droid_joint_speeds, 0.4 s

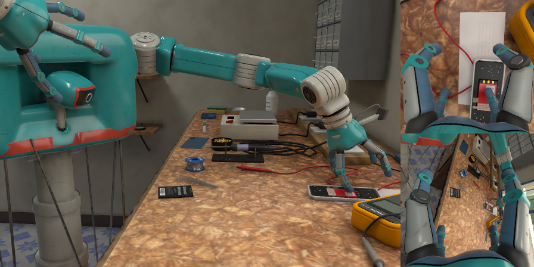R joints 64 40 -23 96 122 -90 43, 400 -81 304, -35 79 -50, 90 44 7, 126, tips 0 -73 123, 72 0 123, 0 72 123, -72 0 123. L joints 63 55 -58 66 -126 80 24, 621 469 44, 29 36 -89, 96 -8 28, 104, tips 0 59 123, 58 0 123, 0 -59 123, -57 0 123. Torso joints 527. Camera 990 -296 308, -75 62 -22, 64 77 -1

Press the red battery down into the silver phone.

[0.00, 0.00, 0.00, 0.00, 0.00, 0.00, 0.00, 0.00, 0.000, 0.000, 0.000, 0.000, 0.000, 0.000, 0.000, 0.000, 0.000, 0.000, 0.000, 0.000, 0.03, 0.03, 0.01, 0.04, 0.02, 0.05, 0.00, 0.18, 0.000, -0.003, 0.000, 0.000, 0.000, 0.000, 0.000, 0.004, -0.001, -0.003, 0.000, 0.001, 0.000]
